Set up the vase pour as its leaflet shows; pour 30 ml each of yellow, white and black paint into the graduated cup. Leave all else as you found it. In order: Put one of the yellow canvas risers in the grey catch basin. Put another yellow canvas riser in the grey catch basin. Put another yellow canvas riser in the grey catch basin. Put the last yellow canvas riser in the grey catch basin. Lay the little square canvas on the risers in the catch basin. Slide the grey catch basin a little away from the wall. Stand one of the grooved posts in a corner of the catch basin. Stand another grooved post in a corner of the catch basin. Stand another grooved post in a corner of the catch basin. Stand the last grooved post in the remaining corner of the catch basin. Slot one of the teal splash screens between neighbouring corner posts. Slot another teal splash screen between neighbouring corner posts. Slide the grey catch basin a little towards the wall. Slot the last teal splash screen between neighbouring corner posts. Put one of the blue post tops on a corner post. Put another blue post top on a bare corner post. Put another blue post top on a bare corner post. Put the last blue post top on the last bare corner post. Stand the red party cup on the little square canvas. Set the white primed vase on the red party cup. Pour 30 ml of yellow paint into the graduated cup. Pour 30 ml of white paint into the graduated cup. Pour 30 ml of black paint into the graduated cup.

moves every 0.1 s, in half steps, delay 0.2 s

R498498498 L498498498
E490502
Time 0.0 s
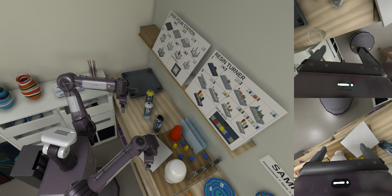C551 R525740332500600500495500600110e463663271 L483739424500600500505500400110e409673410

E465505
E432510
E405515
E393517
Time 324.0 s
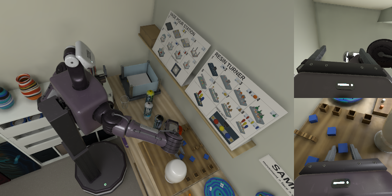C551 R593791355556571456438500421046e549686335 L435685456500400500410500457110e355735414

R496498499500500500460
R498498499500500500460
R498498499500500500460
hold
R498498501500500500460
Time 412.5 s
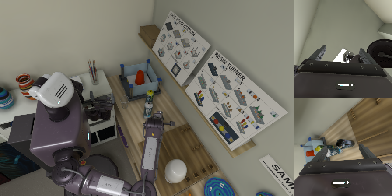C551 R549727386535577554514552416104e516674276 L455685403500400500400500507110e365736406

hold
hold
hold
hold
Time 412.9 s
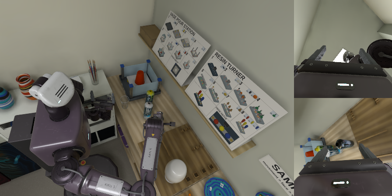C551 R549728387535577553513552416104e515674276 L455685404500400500400500507110e365736407

hold
hold
R495514489510504506500 L501500496505492497500
R492532475520508514500 L506500490514482490500
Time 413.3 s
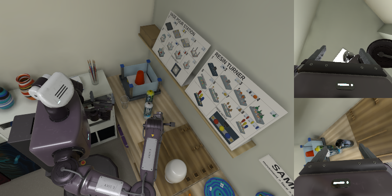C551 R549727386535577553513552416104e515674276 L455685404500400500400500507110e365735407

R490552459532510521500 L510502483523472486500
R490564451542514527500 L515502478527462483500
R487566446544520530500 L519504477530458478500
R483558448546526528500 L519504477532458478500
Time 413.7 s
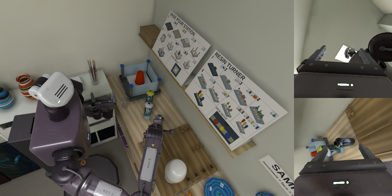C551 R548734382531572562503564424104e512682265 L457685402494401489400506495110e370738416

R482550451545530526500 L520504481531460476500
R482546453543532524500 L520504483530462472500
R485542454541534523500 L523504484529464468500
R484540452541536523500 L525504486531466466500
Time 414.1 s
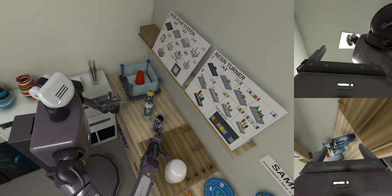C551 R545748370531554578475584452104e498695246 L462686397485408463409528468110e383736440

R484536452541538523500e461520475 L528504489530468464500
R486536452541538523500 L528506489530470462500
R488534451539538524500 L528504489529474460500
R488536451539538524500 L529504491529476460500
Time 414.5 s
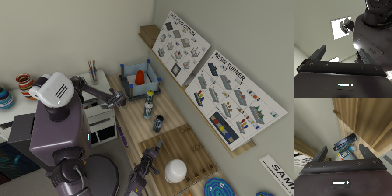C551 R541757360545536582450586489104e486701238 L468687394476425438431558456110e397726460

R490536449538538522500 L531504492531476457500
R493536446539538524500 L532504494530476456500
R500536442539538524500 L534504496530478456500
R504536441541536523500 L534504498530480456500e527438518
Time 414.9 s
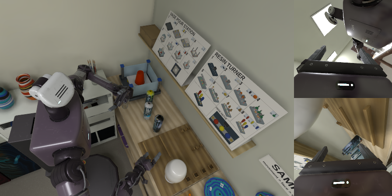C551 R539766349562522575438573530104e480708236 L475689392470450419462585462110e409708472

R513538437541536525500 L535504500530482456500e528450512
R523536435541534525500 L535506500532484453500e532454506
R536536429541530525500 L537506501532484453500e533452508
R548538427540528527500 L538506503530488456500
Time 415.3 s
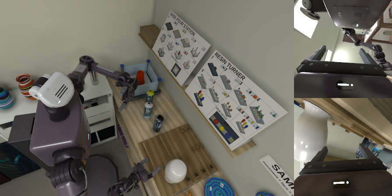C551 R541774335578515561440546566104e475715238 L483690392472481406498598480110e415694477

R555534431537524524500 L538510505532490453500
R554530444532520521500 L539512507534494453500
R544522471522512513500 L540512513534498453500
R534510496 L539516515534502453500
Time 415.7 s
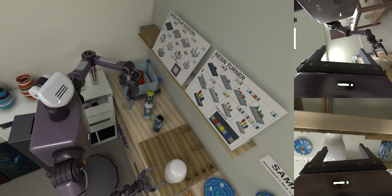C551 R551782320587515548451512586104e473719239 L492692393480512403533594505110e422683478

R520502505500502502500 L538520520537508456500
L537524526537514458500
R498498500500500500500 L534526529538520460500
L532528529537524464500e548420468
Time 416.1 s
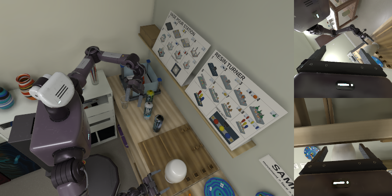C551 R559786317588516544455500590104e474721241 L502696397488543410563573527110e431673476

L529526528534524471500e536418469
L525520525529520474500e526438471
L517516519520514481500e516460480
L512510514513508486500e513474485
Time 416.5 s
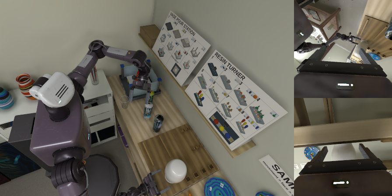C551 R559786317588516544455500590104e474721241 L510703404490568427584545530110e440658471

L504504507509504494500e510484489
Le507492494
hold
hold
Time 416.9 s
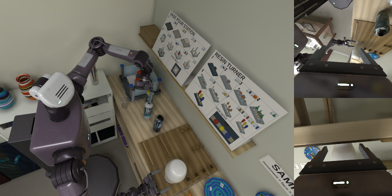C551 R559786317588516544455500590104e474721241 L513705407492577437590532528110e442652468

hold
hold
L498500499
R497498503 L497500497
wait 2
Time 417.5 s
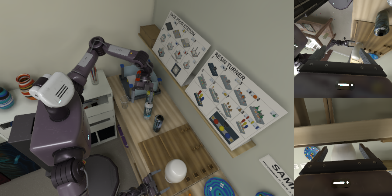C551 R559786317588516544455500590104e474721241 L513705406492577437590532528110e442652468

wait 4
R514502505
R530504511e519510518
R537504516e522512521
R535504516e518512522
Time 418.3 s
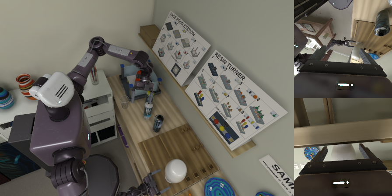C551 R560786317588516544455500590104e474721241 L513705406492577437590532528110e442652468

R533504517
R533504517
R529504516
R521502511
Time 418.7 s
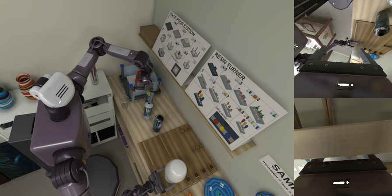C551 R568788321588516544455500590104e478724246 L513705406492577437590532528110e442652468

R510500508
hold
hold
R498498499500500500460
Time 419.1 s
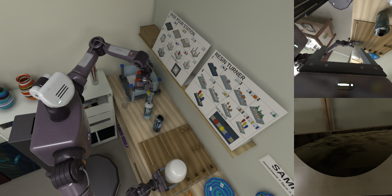C551 R574788324588516544455500590104e480726249 L513705406492577437590532528110e442652468

R498498499500500500460
R498498500500500500460
hold
hold
R498498500500500500460
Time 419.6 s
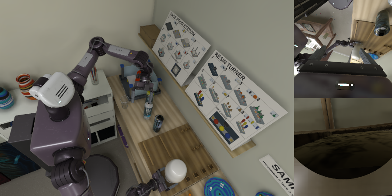C551 R574788324588516544455500590101e480726249 L513705406492577437590532528110e442652468

R498498500500500500460
R498498500500500500490
R498498500500500498490
R498498500500500498490
R498500499500500500500
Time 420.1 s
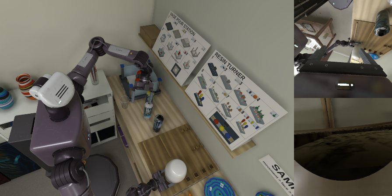C551 R574788324588516544455500589080e480726249 L513705406492577437590532528110e442652468

hold
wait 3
R498482500
R496464501
R495448503500502498500
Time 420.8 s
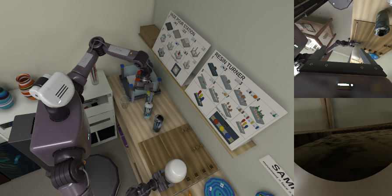C551 R574788324588516544455500590079e480726249 L513705406492577437590532528110e442652468

R488442509500504498500
R479424522498508499500e504476483
R473406533495510497500e509476485
R479394548493512498500e512486499
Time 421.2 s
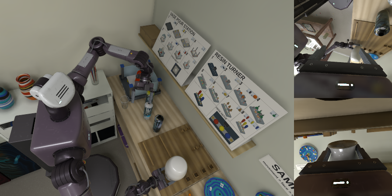C551 R572778325589517542458501591079e479721245 L513705406492577437590532528110e442652468

R491390558495510497500e517498512
R501388562497508495500e527504524
R502394559497508497500e530508532
R503402553497508497500e531506534
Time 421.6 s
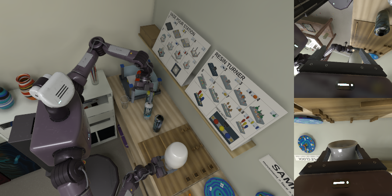C551 R569755336593518533465506594079e482717244 L513705406492577437590532528110e442652468

R500416543e528504532
R499438531500502498500e522502523
R498460519
R498478509
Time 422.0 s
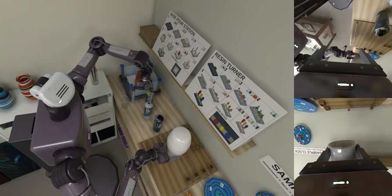C551 R570736347594518529470509595079e488718250 L513705406492577437590532528110e442652468

R498490500
hold
hold
hold
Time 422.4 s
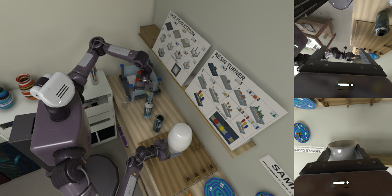C551 R570732349594518528470509595079e490718252 L513705406492577437590532528110e442652468

hold
B500501503
B501503510
B502505521
B503508533
R497496505500502498500 B504511543
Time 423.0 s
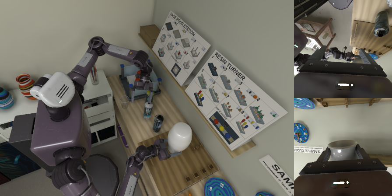C551 R570732351594517530469509595079e491718253 L512705408493577437590532529110e440652469

R495496505 B504514552
B505515560
B505517566
B505518571
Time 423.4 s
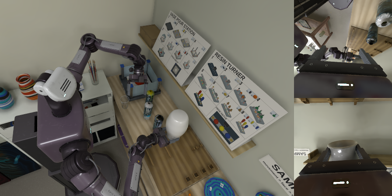C551 R569733376590517541458509590079e502719270 L504705425501577436586532540110e424652476

B505519574
B506519576
B506520576
B506519575
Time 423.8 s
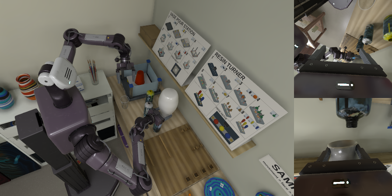C551 R558732417579517559439509579079e516719299 L484705451514577438575532558110e395652484

B505518572
B505517566
B505515559
B504513552
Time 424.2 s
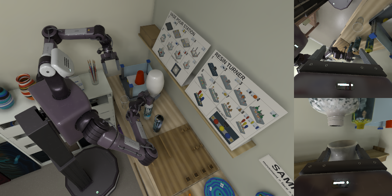C551 R537733459563517575423509563079e524719333 L457705475529577443560533573110e364652486

B503511543
B503509533
B502505522
B501502511
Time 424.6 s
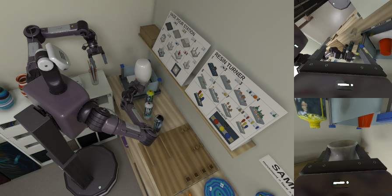C551 R516732484550517585413509549079e524719358 L435705487538577448547532582110e341652482

hold
R503498495502498501500
hold
R497496498
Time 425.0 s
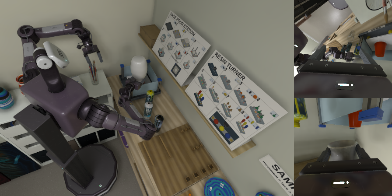C551 R510732490546517587411509546079e523719365 L429705489540577450543532584110e335652481

hold
hold
hold
hold
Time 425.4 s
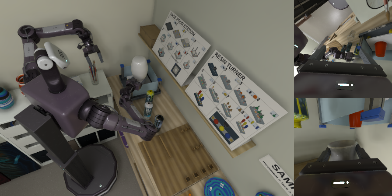C551 R511732489546517587411509545079e524718364 L430705489540577450543532584110e336652481

R502494497
R515480498503498499500
R532460498504498500500
R547440501505498503500
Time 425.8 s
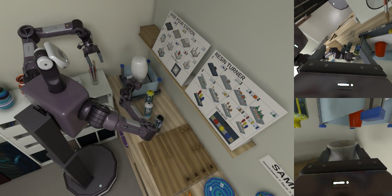C551 R511732490545517587411509545079e524718364 L429705489540577450543532584110e336652481

R549430509506498506500
R520428529503504507500
R485434547499512506500e491510575
R455450561494518506500e480514612
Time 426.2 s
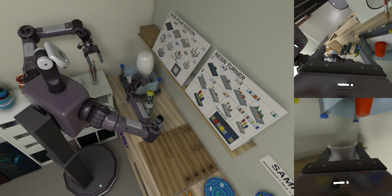C551 R521719492545516588410505544079e527712359 L430705489540577450543532584110e336652481

R443470566492522505500e470502632
R446502568495524504500e467476637
R460528567499528502500e461454634
R485552559504528498500
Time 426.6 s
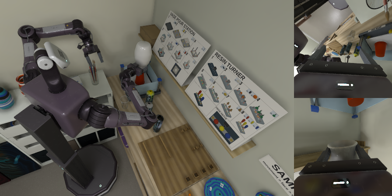C551 R512711506556523580418503557079e524713380 L429705489540577450543532584110e336652481

R503564549505526496500
R514574542508526495500
R514574537509524494500
R513568532508520495500
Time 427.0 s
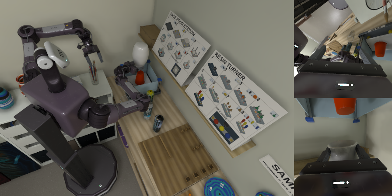C551 R510725519572521566432502573079e514706405 L429705489540577450543532584110e336652481

R510562525505516496500
R506548513504510498500
R502534501
R503520495
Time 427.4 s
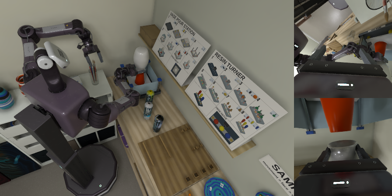C551 R512739527582515555444500583079e498710417 L429705489540577450543532584110e335652481

R501506494500500500500
hold
hold
hold
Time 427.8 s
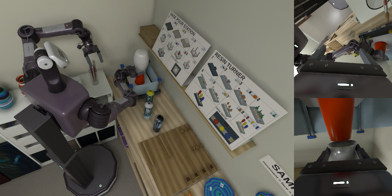C551 R513743527582515555445500583079e494713418 L429705489540577450543532584110e335652481

hold
R501494494
R503494492
hold
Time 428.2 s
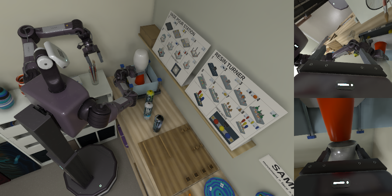C551 R512743528582515555445500583079e494713418 L429705489540577450543532584110e335652481

hold
hold
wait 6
R504508493
R505520492
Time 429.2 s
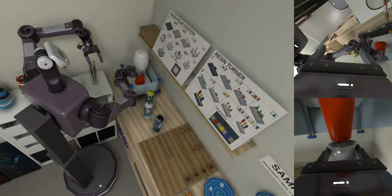C551 R513743527582515555445500583079e494713418 L429705489540577450543532584110e335652481

R503528492
R501528494
R500526496
R499526494
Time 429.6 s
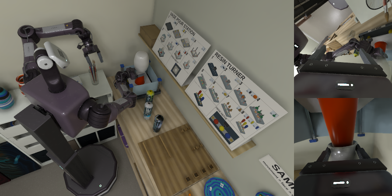C551 R514748527582515555445500583079e493715417 L429705489540577450543532584110e335652481

R498524496
R499522494
R499510494
R500498496
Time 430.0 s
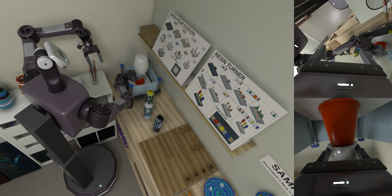C551 R514755527582515555445500583079e489718417 L429705489540577450543532584110e335652481

hold
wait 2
R500496496
R500500496
R500504496
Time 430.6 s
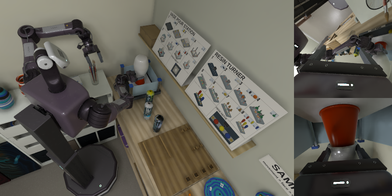C551 R513756527582515555445500583079e488719417 L429705489540577450543532584110e336652481

R500506496
R500506493
R499502494e493498503
R500496496e493502503
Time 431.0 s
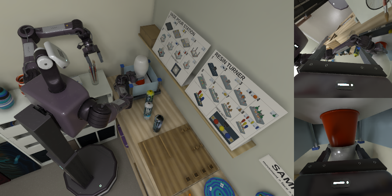C551 R514758527582515555445500583079e487719417 L429705489540577450543532584110e336652481

hold
hold
hold
hold
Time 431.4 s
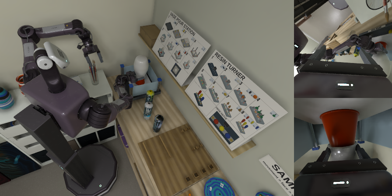C551 R514758527582515555445500583079e487719417 L429705489540577450543532584110e336652481

hold
R500496496500500500525
R500498496
hold
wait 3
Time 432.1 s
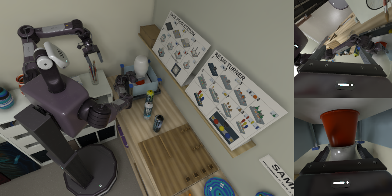C551 R514758527582515555445500583098e487719417 L429705489540577450543532584110e336652481

hold
hold
R480492483
R460488470
R447484460
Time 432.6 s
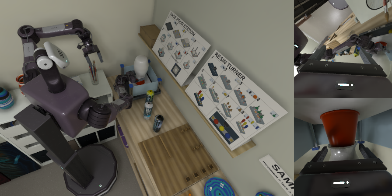C551 R513758526582515555445500583104e487719417 L429705489540577450543532584110e336652481

R442476457
R440458460
R437444465503502502478
R417446470507504504500e477438545
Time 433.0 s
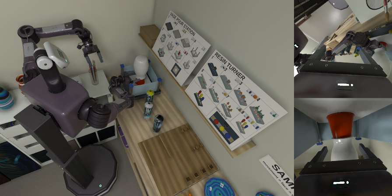C551 R501754518582516555444500583104e490717418 L429705489540577450543532584110e336652481

R403456470510506506500e464434546
R414464453513512510500e473434535
R445470433510518514500e501442517
R513478419504520509500e557464484
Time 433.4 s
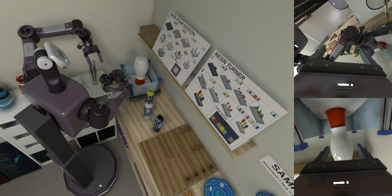C551 R482744512583516553447493584083e487703426 L429705489540577450543532584110e336652481

R575490414497520508500e604492450 L506502494
R603500418494518510500e608506433 L517520492503504499500
R605510422490512513500e592506428 L526542488508506498500
R595522423486504515500e587510417 L536570484511510497500
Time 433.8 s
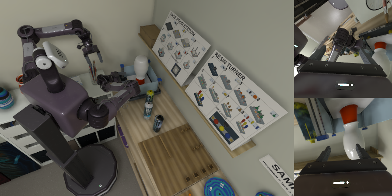C551 R488741495588522541460489591082e498694423 L430706489540577450544532584110e336652481

R586532422482500522500e584522404 L544590483514514497500
R582544421478494528500 L550602480515516495500
R575550424477488533500 L554602477515516495500
R562546438481488526500 L549594479515514495500
